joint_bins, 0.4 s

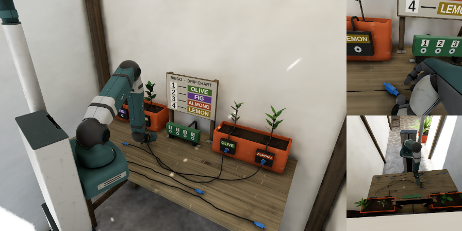R joints -31 59 121 -51 51, 483 298 28, 7 59 -80, 99 -13 -1, 15, tips 17 26 106, 18 68 107, 6 44 74. Torso joints 739. Base. Camera -192 -739 847, 58 67 -46, 75 -66 -1

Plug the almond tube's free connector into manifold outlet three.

121 143 102 140 128 40 128 128 128 128 128 128 128 128 128 128 128 128 128
